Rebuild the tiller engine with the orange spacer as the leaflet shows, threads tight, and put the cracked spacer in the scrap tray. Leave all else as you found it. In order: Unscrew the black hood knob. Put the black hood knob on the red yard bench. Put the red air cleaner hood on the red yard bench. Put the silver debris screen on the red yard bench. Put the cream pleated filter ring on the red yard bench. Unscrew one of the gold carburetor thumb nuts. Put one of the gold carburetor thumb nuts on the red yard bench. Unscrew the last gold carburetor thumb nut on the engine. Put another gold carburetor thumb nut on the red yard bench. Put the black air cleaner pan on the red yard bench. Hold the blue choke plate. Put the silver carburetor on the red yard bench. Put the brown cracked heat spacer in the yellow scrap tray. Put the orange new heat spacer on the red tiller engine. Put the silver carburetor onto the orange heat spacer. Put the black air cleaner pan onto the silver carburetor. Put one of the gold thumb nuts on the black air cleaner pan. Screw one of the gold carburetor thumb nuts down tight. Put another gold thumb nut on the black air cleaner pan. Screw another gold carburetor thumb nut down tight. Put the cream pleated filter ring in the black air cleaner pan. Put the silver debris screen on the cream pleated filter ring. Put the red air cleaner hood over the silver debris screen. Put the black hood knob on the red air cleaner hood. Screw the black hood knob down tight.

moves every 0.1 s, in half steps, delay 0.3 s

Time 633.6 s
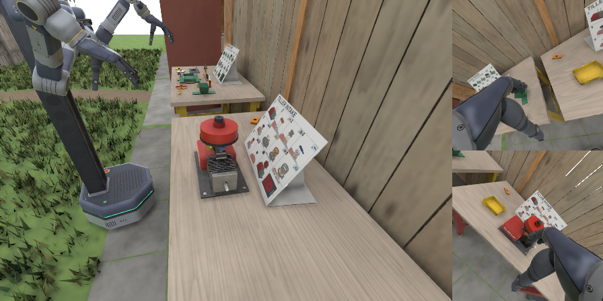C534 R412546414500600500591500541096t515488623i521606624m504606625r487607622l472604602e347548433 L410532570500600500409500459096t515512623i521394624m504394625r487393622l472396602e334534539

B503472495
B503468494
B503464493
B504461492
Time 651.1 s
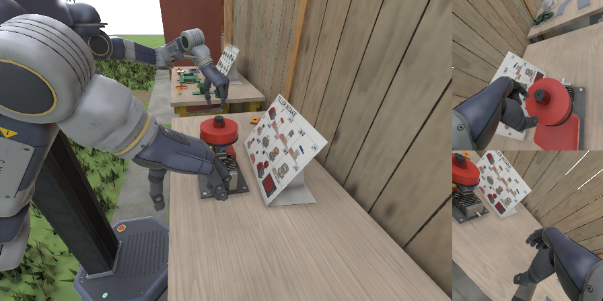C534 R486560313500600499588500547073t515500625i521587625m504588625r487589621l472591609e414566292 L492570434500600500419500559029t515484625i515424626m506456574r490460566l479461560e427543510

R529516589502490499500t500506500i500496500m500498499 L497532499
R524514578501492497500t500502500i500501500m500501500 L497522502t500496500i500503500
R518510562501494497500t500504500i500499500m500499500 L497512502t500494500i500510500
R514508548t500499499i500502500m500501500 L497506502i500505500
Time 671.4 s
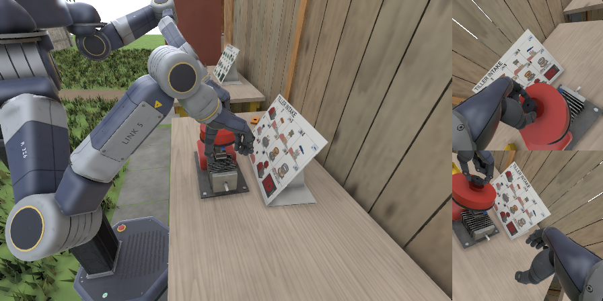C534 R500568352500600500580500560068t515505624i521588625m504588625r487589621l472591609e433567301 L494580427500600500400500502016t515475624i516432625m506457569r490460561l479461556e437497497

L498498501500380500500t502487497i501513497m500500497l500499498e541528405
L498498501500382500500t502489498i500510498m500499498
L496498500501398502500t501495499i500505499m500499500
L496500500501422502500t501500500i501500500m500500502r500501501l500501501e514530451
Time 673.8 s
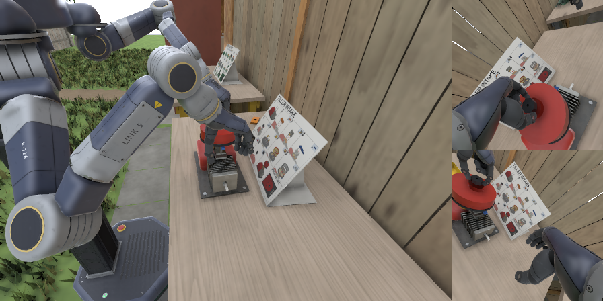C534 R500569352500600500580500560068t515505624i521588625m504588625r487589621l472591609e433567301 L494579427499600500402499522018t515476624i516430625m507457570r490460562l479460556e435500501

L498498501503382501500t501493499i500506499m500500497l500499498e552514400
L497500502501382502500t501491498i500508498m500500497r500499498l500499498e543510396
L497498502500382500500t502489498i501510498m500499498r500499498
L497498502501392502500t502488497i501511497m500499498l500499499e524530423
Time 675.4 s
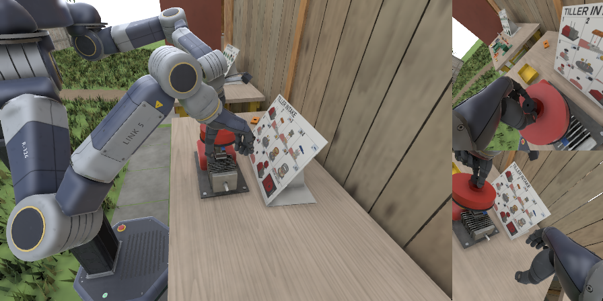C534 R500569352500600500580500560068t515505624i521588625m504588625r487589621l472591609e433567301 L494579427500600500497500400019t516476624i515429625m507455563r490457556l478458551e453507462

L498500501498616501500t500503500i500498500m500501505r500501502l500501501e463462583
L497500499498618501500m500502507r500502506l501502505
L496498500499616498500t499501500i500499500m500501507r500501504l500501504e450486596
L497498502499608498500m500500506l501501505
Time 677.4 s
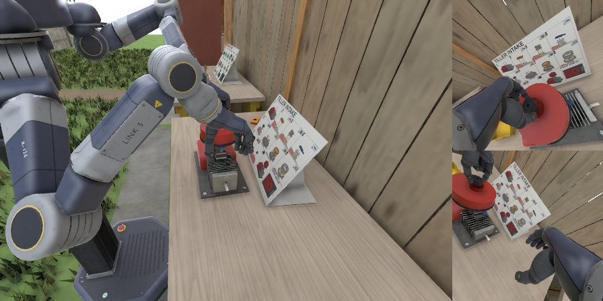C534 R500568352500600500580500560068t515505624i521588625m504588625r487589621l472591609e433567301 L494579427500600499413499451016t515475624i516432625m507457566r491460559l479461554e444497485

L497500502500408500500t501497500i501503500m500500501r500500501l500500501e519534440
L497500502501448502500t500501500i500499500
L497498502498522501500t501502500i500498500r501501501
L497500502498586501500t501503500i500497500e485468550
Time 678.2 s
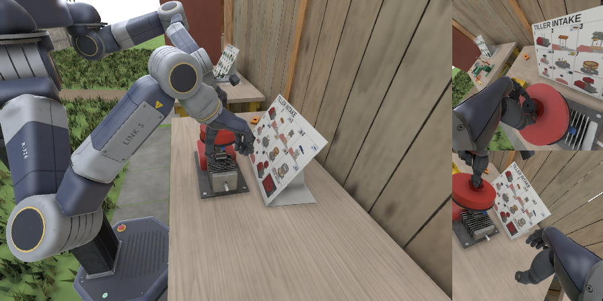C534 R500568352500600500580500560068t515505624i521588625m504588625r487589621l472591609e433567301 L495579427500600500453500412021t515479624i515428625m507457565r491460558l479460553e452503468

L497498499498612501500r500500502l500500503e449492590
L496498500498606501500t500496500i500502500m499500503r499499505l501501503e448498581
L497498502497588499500t500494500i500505500e457496559
L498498501497570499500e471494536
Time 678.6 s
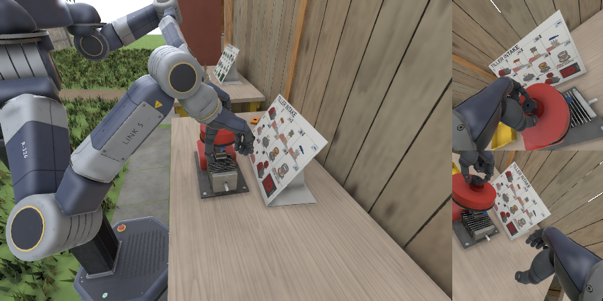C534 R500569352500600500580500560068t515505624i521588625m504588625r487589621l472591609e433567301 L494580427499600501402499480026t515482624i515425625m507457572r491461562l478460557e443496487

L501496502499562498500t500496500i500505500
L500496500499556498500t500497499i500504499r500500499
L499498503497518499500t500491498i501509498m500500498r500500497l500499498
L499500503497470499500t500488497i501511497m501500497l501500497e505490490
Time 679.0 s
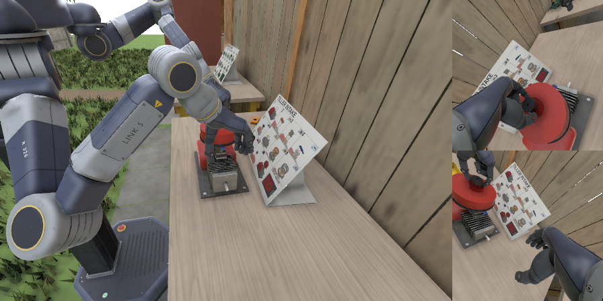C534 R500568352500600500580500560068t515505624i521588625m504588625r487589621l472591609e433567301 L494580427499600501409499542020t515477624i515428626m506457574r490460566l479461559e434495499

L497500499500440500500t500493499i500505499m501500497r500500497l501500497e519504481
L498498501502426499500t500494499m500500497r500500497l501500498e530538483
L498498501499420498500m500500497r500500497l500500498
L499498503499408498500t502492498i501508498m500500497r500500497l500500498
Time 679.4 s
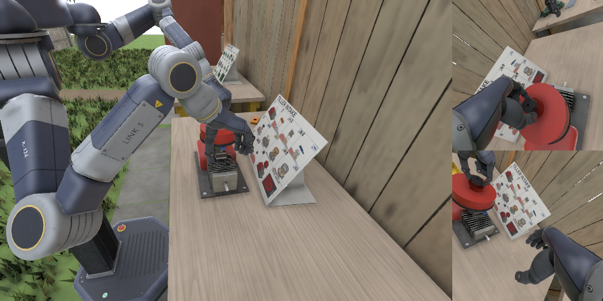C534 R500568352500600500580500560068t515505624i521588625m504588625r487589621l472591609e433567301 L494579427499600500409500542017t515476624i516431625m506457572r490460564l479461557e433496502

L499498503500392500500t502491498m500500497r500499497l500499498e556506414
L500498500500384500500t501489498i501509498m500500497r500499497l500499498
L498498501503382501500t501487497i501510498m500500497l500499498e549512395
L498498501501380502500t501485496i501512497r500499498e538514397
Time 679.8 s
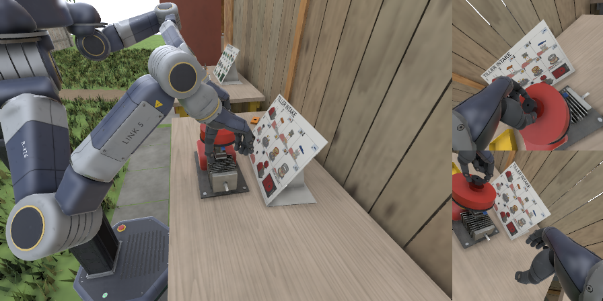C534 R500568352500600500580500560068t515505624i521588625m504588625r487589621l472591609e433567301 L494579427500600499402500478017t515476624i516431625m507457568r490460560l479461554e441502495

L498498501500382500500t502484496i501513497m500499498l500499499
L497498502500402500500r500499499l500499499e519524430
L495498503501428502500m500499499r500499499l500499499e509502444
L497498502500458500500t502487497i502512497m500499499r500499499
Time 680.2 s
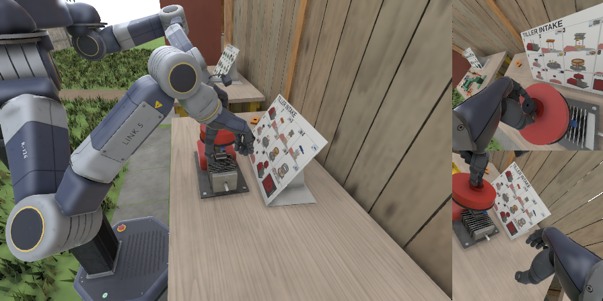C534 R500569352500600500580500560068t515505624i521588625m504588625r487589621l472591609e433567301 L494579427500600500456500410017t514475624i515431625m507457565r490459557l478459552e451505473

Lt501492499i501507499r500499499
Lt501493499i501506499
hold
Lt501494499i500506499
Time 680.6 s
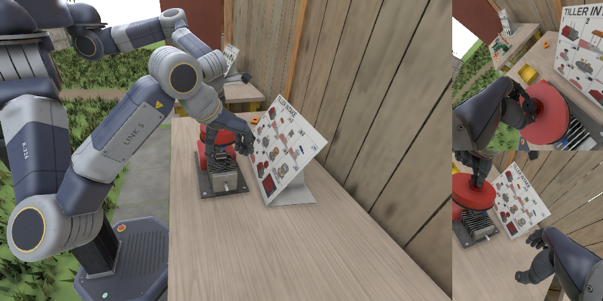C534 R500569352500600500580500560068t515505624i521588625m504588625r487589621l472591609e433567301 L494579427500600500501500400017t515475624i516431625m506455563r490458556l478458551e454508462

L497498502500502500500t500497500i500502500
L497498502500508500500t500501500i500499500
L497500502500542500500t500502500i500498500
L497500502500584500500t500503500i500497500e486466545
L497498502500608500500t500504500i500496500
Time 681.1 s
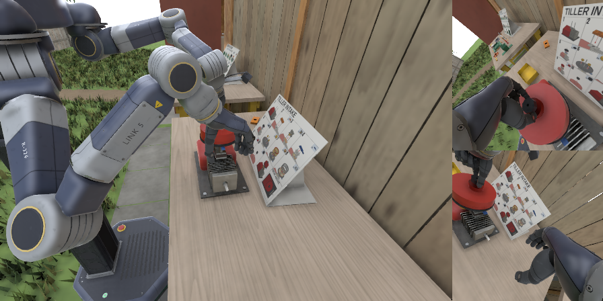C534 R500569352500600500580500560068t515505624i521588625m504588625r487589621l472591609e433567301 L494579427500600500500500400019t515476624i515430625m506455563r490457556l478458551e454508462

L497498502500614500500t500504500m500501505r500500503l501502504e469460577
L497498499500616500500m500501506r500501504l500501503
L497498499500616500500m500500506r500502507l500502506e454478594
L497498499498612501500m500500506r500501504l500500503
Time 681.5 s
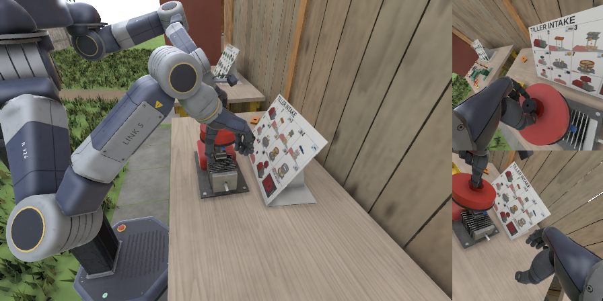C534 R500568352500600500580500560068t515505624i521588625m504588625r487589621l472591609e433567301 L494579427500600500448500414023t515479624i515427625m506455563r490457556l478458551e451502471

L497498502498606501500m500500505r500500503l500500503e446496587
L497498502497594499500t500495500i500505500m500500504r500501504l501500503e454498565
L498498501497574499500l501501503e467494541
L501500502497562499500t500495500i500505500
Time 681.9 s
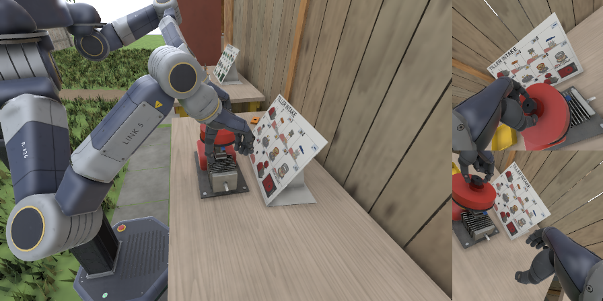C534 R500568352500600500580500560068t515505624i521588625m504588625r487589621l472591609e433567301 L494579427499600501401500485026t515482624i515425625m506456570r490459562l478460557e441497491

L501498502497558499500t500499500i500501500
Lt500496499i500506499m500500499r500499499l500500499
L499498503500484500500t500490497i501511497m500500497r500500497l500500497
L498500501500446500500t500485496i502515496l501500497e515486476
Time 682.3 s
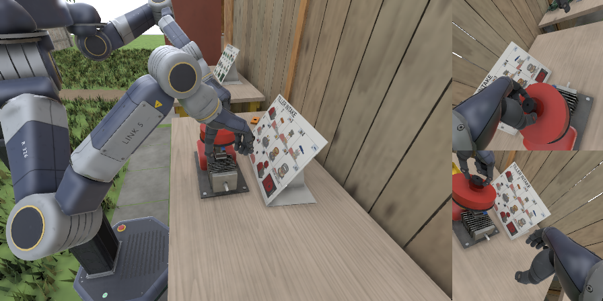C534 R500569352500600500580500560068t515505624i521588625m504588625r487589621l472591609e433567301 L494579427500600501410499544020t515477624i515429626m507456574r490460566l479461560e434496501

L498498501502428499500t500489497i501512497m500500497r500500497
L498498501502420499500t501494499i500507499m500500497r500500497l501499497
L498498501499408498500t502493499m500500497e544500439
L498498501499394498500t502493499i501506499m500500497r500500497l500500498
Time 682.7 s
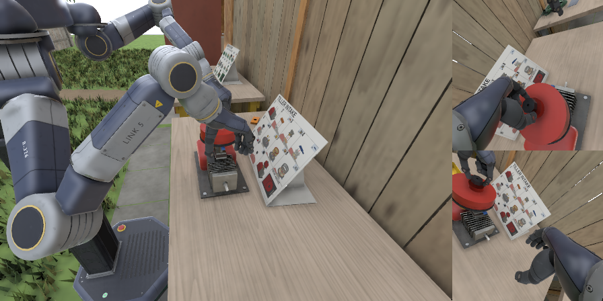C534 R500568352500600500580500560068t515505624i521588625m504588625r487589621l472591609e433567301 L494580427499600500408499540017t515475624i515431625m507456572r491460564l479461557e434497501

L498498501500384500500t502492499i501507499m500500497r500500497l500500498e554512403
L498498501500382500500t502490498i501508498m500500497l500500498
L498498501500382500500t503488498i501510498m500500497r499499498l500499498e542530406
L498498501501382502500t503487497i501511497
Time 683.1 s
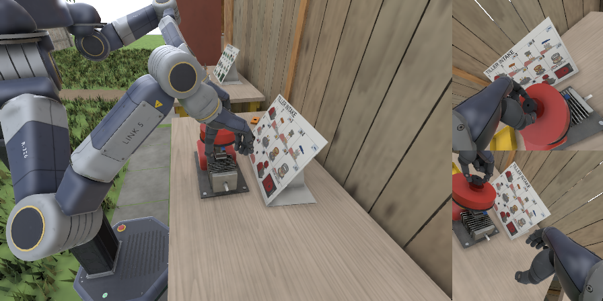C534 R500568352500600500580500560068t515505624i521588625m504588625r487589621l472591609e433567301 L494579428500600500404500472018t514476624i515431625m507456568r491460560l479460554e443497488

L497500499501396502500t502494499i501505499m500500499e524538427
L497500499500422500500t500501500i500499500m500500502r501501501l500501501
L498498501500482500500t500502500i500498500m500500502
L497498502498558501500t501504500i500498500e490478533
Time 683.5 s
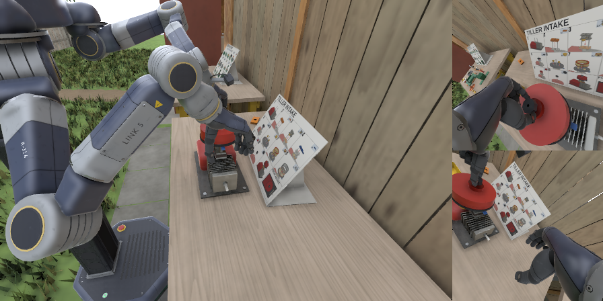C534 R500568352500600500580500560068t515505624i521588625m504588625r487589621l472591609e433567301 L494579428500600500462500408017t514476624i515432625m507456564r490459558l479460552e452503469

L497498502498604501500t500505500i500497500
L495498503500618500500e470460576
L496500500500618500500t500502500i500498500m500500501r500500501l500500501
L497500499500618500500t501501500i500498500m500501504r499500503l501501502e454474594
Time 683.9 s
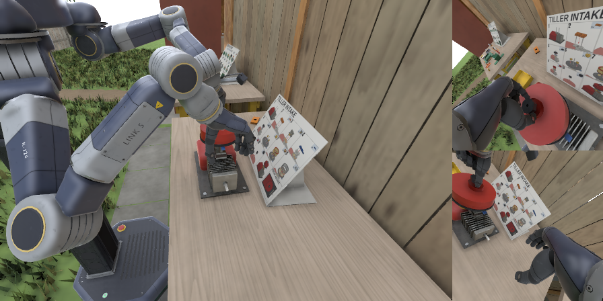C534 R501569352500600500580500560068t515505624i521588625m504588625r487589621l472591609e433567301 L495579427500600500473500404021t514478624i515428625m507456566r491460559l479461553e452504466

L497500499498614501500m500500506l501501503
L497498502498606501500m500500506l500500504e446496587
L497498502497596499500t501495500i500505500m499500504r500499505l500500505
L498498501497578499500e464494544
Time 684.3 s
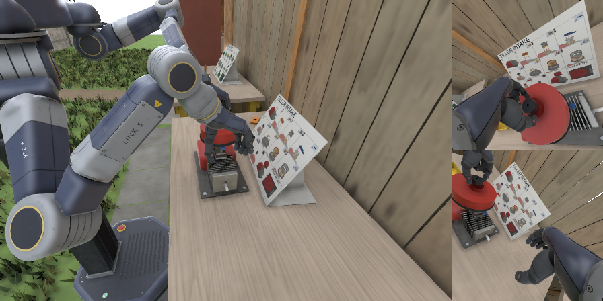C534 R500568352500600500580500560068t515505624i521588625m504588625r487589621l472591609e433567301 L494579427500600501408500461025t514481624i515426625m507456568r491461560l479461554e444497485

L498498501498564501500i499505500m500500501
L500498500500558500500t500497500i499500500
L500498500497540499500t500499500i500503499e491520520
L499498503497494499500t500493499i501509498m500500498r500500498l500499498e500500500
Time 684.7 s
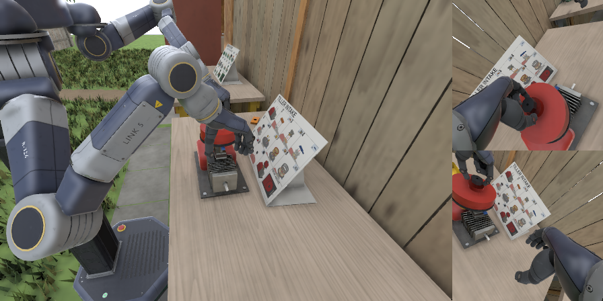C534 R500568352500600500580500560068t515505624i521588625m504588625r487589621l472591609e433567301 L494579427500600501405499531021t515478624i515428626m506457574r490460565l479461560e435496499

L499500503500454500500t501487497i502514497m500500497r500500497l501500497e512498485
L497500499500432500500t501485496i502516496m500500497l501500497e525530487
L497498499501420497500m500500497r500500497l501500497e535542477
L498498501501410497500t502485497i502517496m500500497r500500497
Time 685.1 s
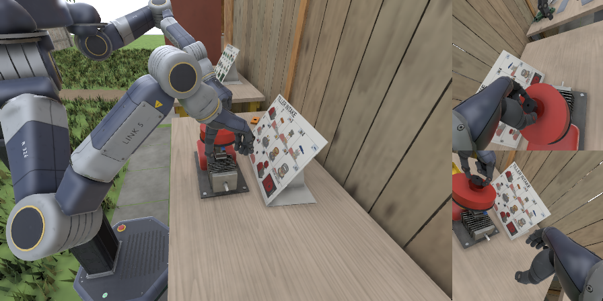C534 R500568352500600500580500560068t515505624i521588625m504588625r487589621l472591609e433567301 L494579428499600500415500552018t515476624i515430625m506457573r490460565l479461560e433497503

L500498500500396500500m500500497r500500497l500500498e555506422
L500498500500386500500i502516496m500500497r500500497l500500498
L498498501502382499500t502483496m500500497l500500498e553514397
L497500499501380502500t503484496i502514496m500500497r500499497l500499498e543512396
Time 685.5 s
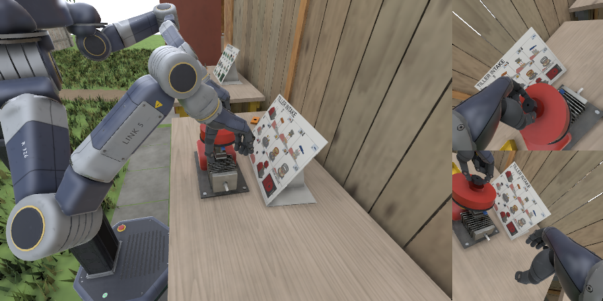C534 R500569352500600500580500560068t515505624i521588625m504588625r487589621l472591609e433567301 L494579427500600500400500497016t515475624i515431625m507457569r490460561l480461556e440503497

L498500501501380502500
L496500500501394502500t503485497i501513497m500499498l500499499e525528420
L496500500501418502500r499499499l500499499e512506438
L496500500501446502500e506494453
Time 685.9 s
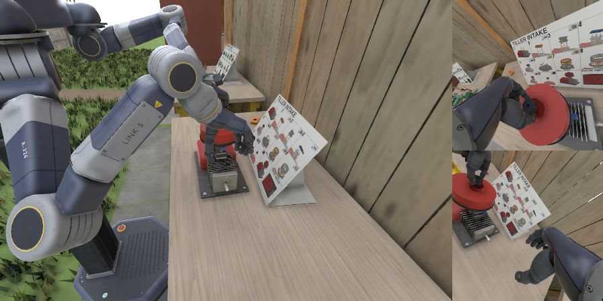C534 R500568352500600500580500560068t515505624i521588625m504588625r487589621l472591609e433567301 L494579428500600499439499421017t514476624i515432625m507457565r491460558l479461553e450505476

L496500500500474500500t502487497i502513497m500499499r499499499l500499499
Lt502489497i502511497r500498499
Lt502491498i502510498
L498500501t501492498i501509498
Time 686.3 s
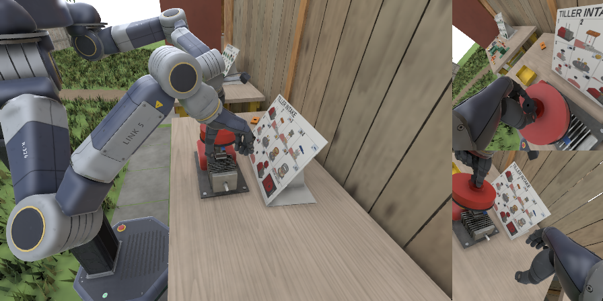C534 R500569352500600500580500560068t515505624i521588625m504588625r487589621l472591609e433567301 L494579427500600500498500400017t515475624i514431625m507456563r490458557l479459552e453507462

L498500501500502500500t500495499i500505499
L498500501500504500500t500499500i500501500r500501500
L498498501500526500500t500501500i500499500e497488509
L498498501500568500500t500503500i500498500
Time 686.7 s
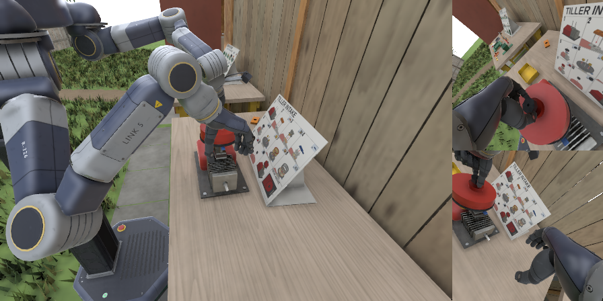C534 R500568352500600500580500560068t515505624i521588625m504588625r487589621l472591609e433567301 L494579427500600500501500400018t516475624i515431625m507455563r490457556l478458551e454507462

L497498502500600500500t500504500i500497500e480460558
L497498502500612500500t500505500i500496500m500501502r500501502l500501501
L497498502500616500500m500501506r500501504l500501504e464464585
L497498502497618499500m500502507r500503504l500501503e454470594
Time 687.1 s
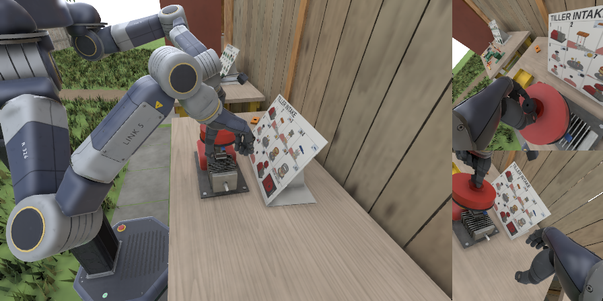C534 R500569352500600500580500560068t515505624i521588625m504588625r487589621l472591609e433567301 L495579427500600500476500403020t515477624i514429625m507455563r490458556l478458551e452504466

L497500502497614499500i501499500m500501507r500501506l501501505
L496498500500608500500m500500505l500500503e449496587
L497498499500600500500t499495500i500506500m500499504r500499505l501501504e453500571
L498498501497582499500t500495500i500505500e462494548
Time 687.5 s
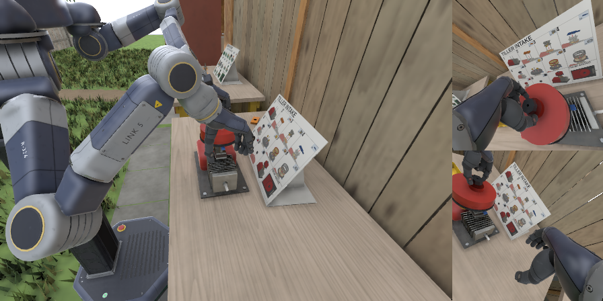C534 R500568352500600500580500560068t515505624i521588625m504588625r487589621l472591609e433567301 L494579427499600500410500457026t515481624i514425625m507456568r490460560l478460554e445496483

L501498502497564499500i500505500
L501498502497558499500t500496500i500501500l500500501
L500498500497548499500t500498500i500504499e489522524
L499498503499504498500t500493499i501510498m500500498r500500498l500500499e498502504
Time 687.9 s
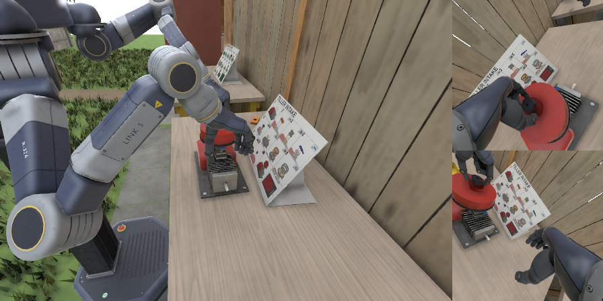C534 R500568352500600500580500560068t515505624i521588625m504588625r487589621l472591609e433567301 L494579427499600501404499530021t515478624i515428626m507456574r490460566l479461559e435495498

L498500504500460500500t500486497i502516496m500500497r500500497l501500497e511492484
L499500503501434502500t500484496i502517496m500500497
L499498503502424499500t501484496i502518495m500500497r500500497l501500497
L499498503501418497500m500500497r500500497
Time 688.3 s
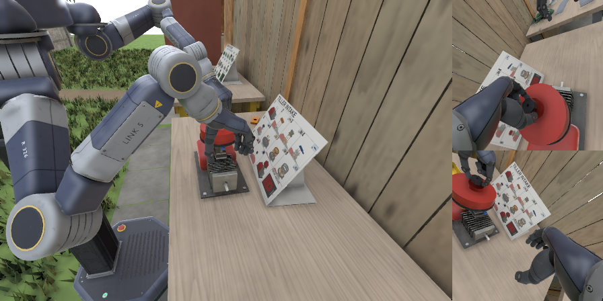C534 R500568352500600500580500560068t515505624i521588625m504588625r487589621l472591609e433567301 L494579427500600500416500554019t516477624i515430625m507456574r490459566l479461559e433497502

L499498503500402500500m500500497l500500498e547506432
L498498504500388500500m500500497r500500497l500500498e553508409
L498498504500382500500
L498498504500382500500m500500497r499499497l500499498e545528407
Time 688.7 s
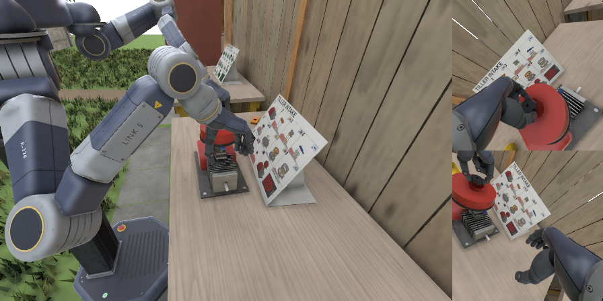C534 R500569352500600500580500560068t515505624i521588625m504588625r487589621l472591609e433567301 L494579427500600500400500502017t516475624i515431625m507456569r491460562l479461556e438496494

L497500502500382500500
L495500503503388501500t500489497i501511497r500500499e529540419
L494500502501410502500t500497499i500503499m500500501r501501501l500501501
L496500500500448500500t500501500i500499500m500500502
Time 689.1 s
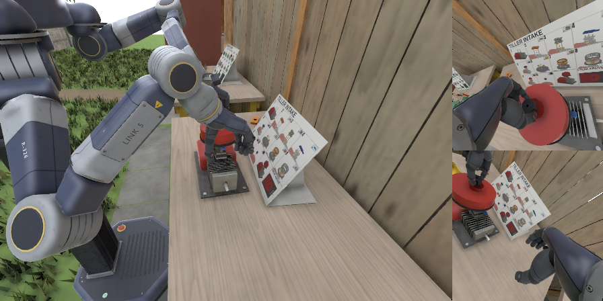C534 R500568352500600500580500560068t515505624i521588625m504588625r487589621l472591609e433567301 L495579427500600499434499425017t516475624i515432625m507456566r490460559l479461553e449499475

L496498500500522500500t500502500i501498500r500500501e497490509
L497498502500588500500t500504500i501498500
L495498503500614500500t499505500i500497500e474460571
L497498502500618500500i500497500m500500504r500500503l500500503
